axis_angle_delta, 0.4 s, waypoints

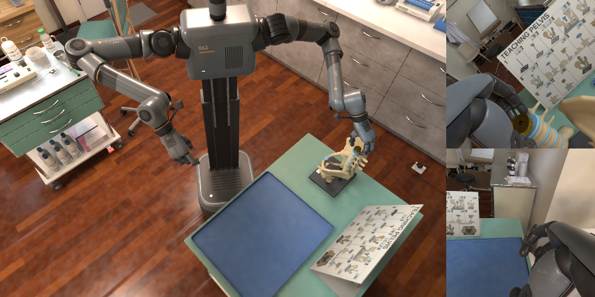R 482 -144 475, -12 44 -89, 99 15 -6, 28, tips 17 16 108, 27 77 109, 6 43 74, -13 40 67. L 419 539 296, 2 1 -100, -88 -47 -2, 35, tips 17 -21 124, 26 -73 125, 6 -73 124, -13 -40 67. Base. Camera 1100 -79 1389, -57 4 -82, 11 99 -3

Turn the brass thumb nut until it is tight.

right position: 0.2 -0.1 -0.1; rotation: -0.86 0.21 0.46 0.5; gripper: 2.8; thumb: 0.0 0.1 0.0; index: 0.0 0.0 0.0; middle: 0.0 0.0 0.0; ring: 0.0 0.0 0.0
left position: 0.2 -0.2 0.2; rotation: 0.02 0.00 1.00 44.9; gripper: 3.6; thumb: 0.0 0.0 0.0; index: 0.0 0.0 0.0; middle: 0.0 0.0 0.0; ring: 0.0 0.0 -0.1
base: 0.0 0.0 0.0
